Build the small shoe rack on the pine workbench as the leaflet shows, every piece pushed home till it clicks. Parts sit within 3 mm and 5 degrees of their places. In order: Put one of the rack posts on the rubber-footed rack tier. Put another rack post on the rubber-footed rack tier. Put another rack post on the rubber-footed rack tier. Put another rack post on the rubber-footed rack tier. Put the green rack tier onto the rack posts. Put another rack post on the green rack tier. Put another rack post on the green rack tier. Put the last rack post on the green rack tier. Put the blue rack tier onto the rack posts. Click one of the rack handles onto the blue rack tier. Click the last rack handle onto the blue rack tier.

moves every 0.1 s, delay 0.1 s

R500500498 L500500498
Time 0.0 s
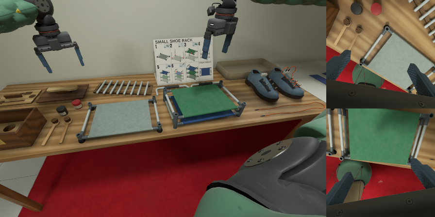C542 R554559397500600500584500554110e658507325 L399570390500600500584500554110e339534281 E467542

R500499498 L500499498
R500495498e497495505 L500495499e502496503
R500490498e497489505 L500490499e502491503
R500485498e497484504 L500485498e502486503
R500482498e497482504 L500482498e502484503
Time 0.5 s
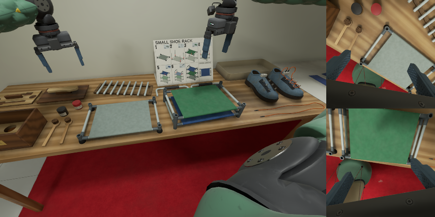C542 R554559397500600500584500554110e658507325 L399570390500600500584500554110e339534281 E467542

R500477498e497479504 L499477499e503480504
R500474498e497477504 L499474499e503478504
R500476499e497478505 L500477498e502479503
R500479499e497478505 L500479498e502480503
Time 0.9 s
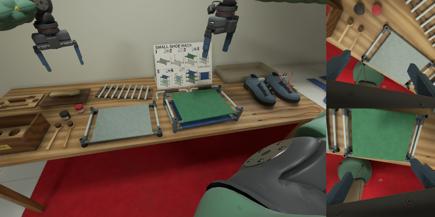C542 R554557397500600500584500554110e658506325 L399569390500600500584500554110e339533281 E467542

R500481498e497479505 L500481498e502481504
R500479498e497478504 L500479499e502480504
R500480498e497479505 L500480498e502481504
R500478498e497478505 L499479498e502480503
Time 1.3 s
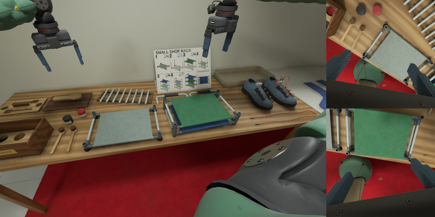C542 R554557397500600500584500554110e658506325 L399569390500600500584500554110e339533280 E467542

R500477498e497478505 L499478498e502479503
R500478498e497477505 L500478499e503479504
R500479498e497477505 L500478498e503479504
R500479498e497478505 L500479498e502480504
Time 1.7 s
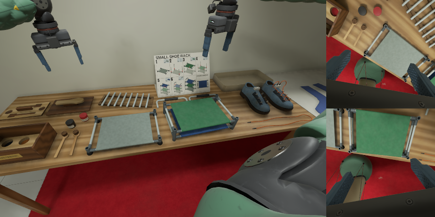C542 R554557397500600500584500554110e658506325 L399569390500600500584500554110e339533280 E467542

R500477498e497477505 L500477498e502479503
R500477498e497477505 L500478498e503479504
R500479498e497478505 L499479498e503480504
R500479498e497478505 L499479499e503480504
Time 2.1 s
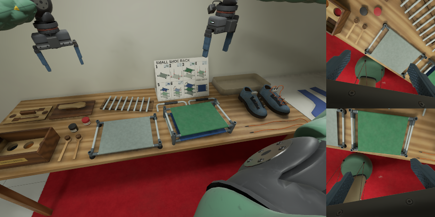C542 R554557397500600500584500554110e658506325 L399569390500600500584500554110e339534280 E467542

R500479498e497478505 L500479499e503480504
R500479498e497478505 L500479498e503480504
R500479498e497478505 L500479498e502480503
R500478498e497477505 L499478498e502479504
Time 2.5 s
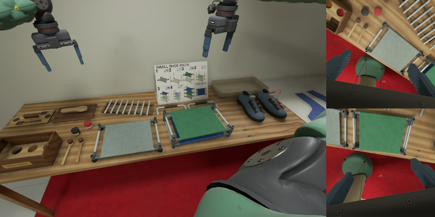C542 R554557397500600500584500554110e658506325 L399569390500600500584500554110e339533280 E467542

R500478498e497477505 L500478498e502479504
R500478498e497478505 L500479498e502480504
R500479498e497479505 L500480498e503480504
R500482498e497480505 L499482498e502482504
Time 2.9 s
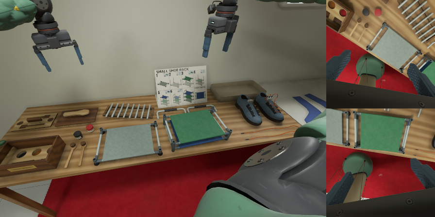C542 R554557397500600500584500554110e658506325 L399569390500600500584500554110e339534280 E467542

R500486498e497481506 L499485498e502484504
R500491498e498487506 L500491498e502490504
Le503496505
hold
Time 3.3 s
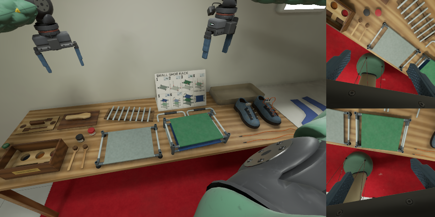C542 R554559397500600500584500554110e658507325 L399570390500600500584500554110e339534280 E467542

hold
hold
hold
hold
B503500495
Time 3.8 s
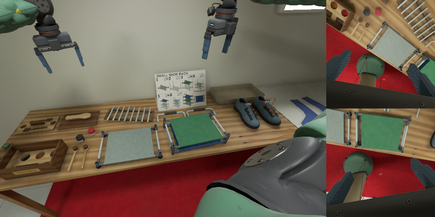C542 R554559397500600500584500554110e658507325 L399571390500600500584500554110e339534280 E467542

B509500486
B515501476
B521501467
B526501459
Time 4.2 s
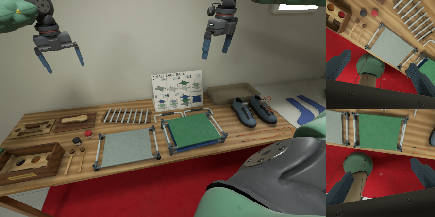C542 R554559397500600500584500554110e658507326 L399570391500600500584500554110e339535281 E467542

B530500453
B533500447
B534501445
B536501443
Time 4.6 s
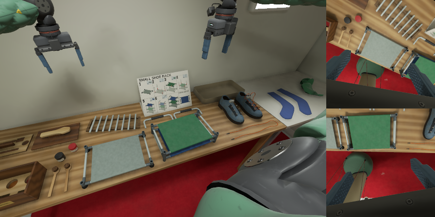C542 R554559397500600500584500554110e658507325 L399571390500600500584500554110e339534280 E467542

B534500447
B532500449
B527501457
B522501464
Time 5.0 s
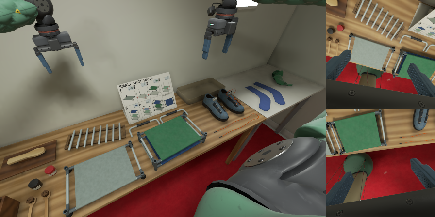C542 R554559396500600500584500554110e659507324 L399570390500600500584500554110e339534280 E467542

L499500498 B517500473
B512500482
hold
hold
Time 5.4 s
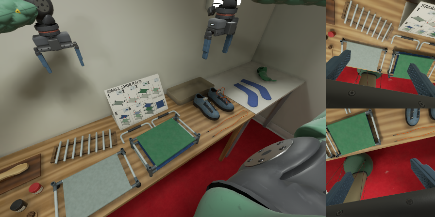C542 R554559396500600500584500554110e658507324 L399571390500600500584500554110e339534279 E467542

hold
hold
hold
hold
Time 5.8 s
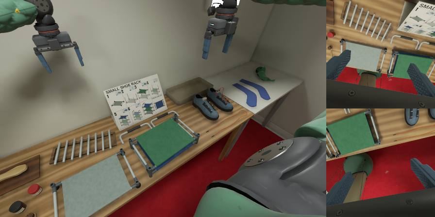C542 R554559397500600500584500554110e658507325 L399570390500600500584500554110e339534280 E467542

hold
hold
hold
hold
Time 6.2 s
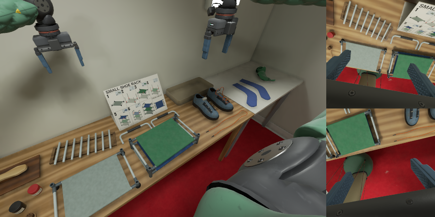C542 R554559397500600500584500554110e658507325 L399571390500600500584500554110e339534280 E467542

hold
E510503
E536510
E569518
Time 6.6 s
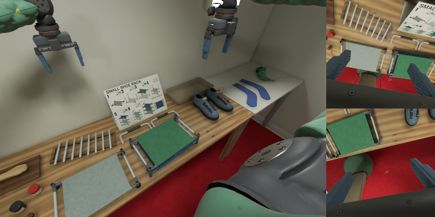C542 R555559396500600500585500553110e659507324 L400570391500600500585500553110e339534281 E467542

E598526
E609529
E599526
E568518
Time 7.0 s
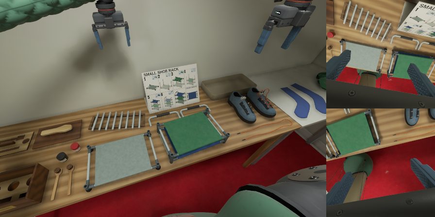C547 R605557370500600500597500523110e680505268 L457569415500600500597500523110e364533331 E486547

hold
hold
hold
hold
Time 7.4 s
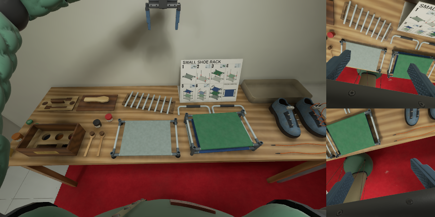C551 R634556343500600500600500500110e684504226 L500568420500600500600500500110e390532360 E500550

hold
hold
R493506500503498501460 L498506499500497498460
R485515502507496502460 L496513499500492497460
R473527504513493503460 L494523499499485494460
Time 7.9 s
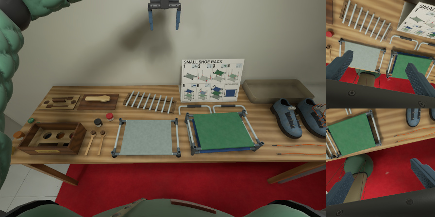C551 R633558342499600502600501502109e684505225 L501569420501600500600499503091e390532360 E500550

R462537507518490504460 L492531500499479491460
R455543509521487505460 L491538500499476490460
R453545510521485504460 L490539501499475489479
R456542512516484500460 L492537501499476490500
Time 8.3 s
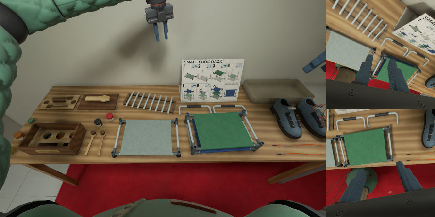C551 R618573346491596526598505517049e688517224 L498582421513599500594488532028e383541358 E500550

R462538514511483496500 L492534502499478490500
R471531515506485494500 L494528502499482492500
R479523511503488494500 L495521501499487494500
R485517508501490494500 L496514499500490496500
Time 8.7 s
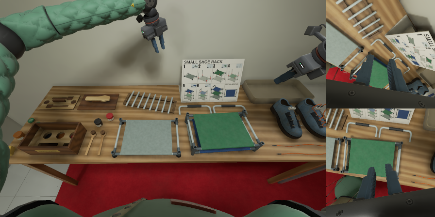C551 R604588352489592537592496539019e693535235 L496595422525597504578478558028e375552355 E500550

R488514506501491494500e497587541 L496512498500492497500e494506498
R488514506501492494500e493572538 L496512499500492497500
R486513507501492493500e492556536 L496511500500492496500
R483517509500490492500e489553539 L495515500500490495500
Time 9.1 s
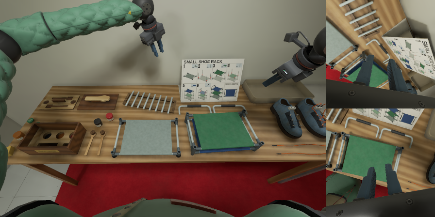C551 R599593356492593536586488550019e693564249 L494600422528596507570474567028e371554353 E500550

R478523514500486490500e482559547 L494521501500486494500
R473530518501483487500e476561553 L493528501499483493500
R468535522501479485500 L491532502499480491500
R465538525501476483500 L490535502499477490500
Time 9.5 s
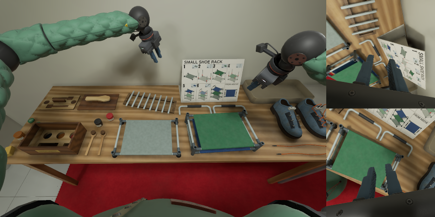C551 R590604363499593536570475567019e687586266 L492609423535593513551470580028e366561350 E500550

R462541526501475482500 L490538502499475489500
R460542527502474481500 L490540502499474489500
R460542528502474481500 L490539502499474489500
R461542527502474481500 L489538503499474489500
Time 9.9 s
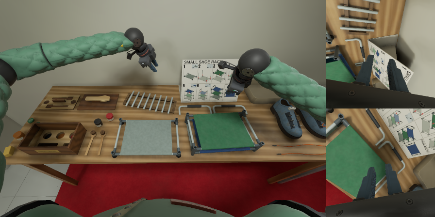C551 R575621374509592538533461586019e674605286 L489625424541587525515466593028e360572344 E500550

R460543528502473481500 L489539503499474489500
R460543529502473481500 L488539503499474489500
R461542529501474481500 L488539503500474489500e495529488
R460543529501474481500 L488540503500473489500
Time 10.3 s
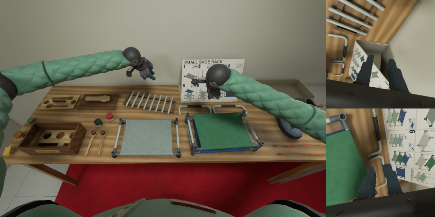C551 R559638386517588545488456589019e660614302 L485641426543582539475469592028e355583338 E500550

R460543529502473482500 L488539503499473489500
R461543529502473482500 L488539503499474489500
R461542529501474482500 L488539503499474490500
R460542529501474481500e464509528 L488540502499474490500
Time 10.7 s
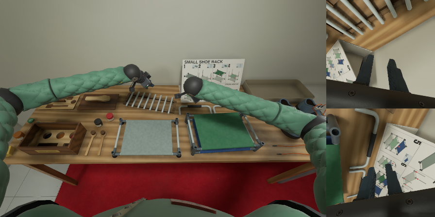C551 R543655399522581554445464576019e647619316 L480657428537576553439477576028e354597332 E500550

R460543529501473482500e464510525 L488539502499474489500
R461543529501473482500 L487539502500474489500
R461542529501474482500 L487539502500474490500e514542484
R463540527502475483500 L488537502499475490500e516538486
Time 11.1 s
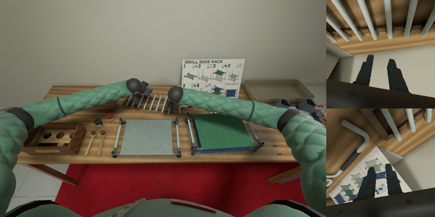C551 R526672411521575563414483549019e632622327 L475673429527572564413490549028e356615324 E500550

R469534522501479486500 L490531502499479492500e515532489
R480525515500485491500 L494523500500485495500e513523493
R490513508500492496500 L497511500500492497500e509512497
R497506502 Le505505500
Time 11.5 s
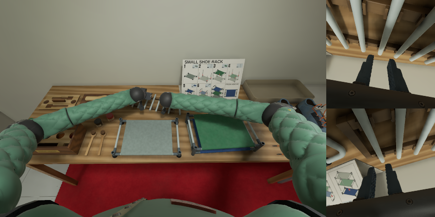C551 R514684419517571568403500524019e620622335 L471685430517571568403500524028e361628318 E500550

R501501500500499500500 L500501499500499500500
hold
hold
R501504498 L501503499
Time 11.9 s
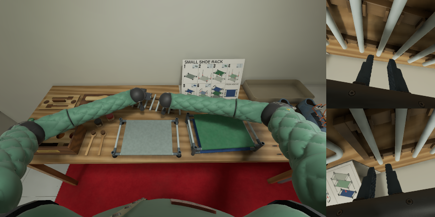C551 R514685420516571569403500523019e619622336 L471685430516571569403500523028e362629318 E500550

R502508497 L503507499
R502515497 L503514499
R502521498 L503520499501500500500
R501523498 L502522499
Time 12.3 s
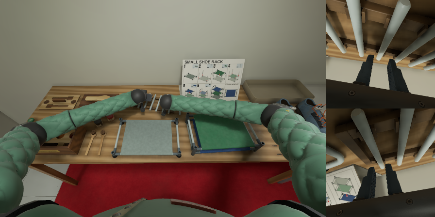C551 R514689419516571569403500523019e619623335 L472689430516571569403500523028e363631317 E500550

R500517499501500500480 L501518499500500500472e507505502
R500511499 L500511499
hold
hold
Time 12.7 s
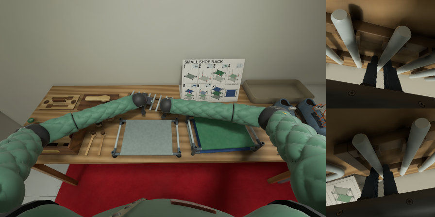C551 R514694419516570569403500523010e618626334 L472695430516571569403500523011e365633317 E500550

hold
R501502499 L500498499
R501497498 L500493499
R501490494497499500500 L498486492497500501500
R501480486494499501500 L494480482493499501500
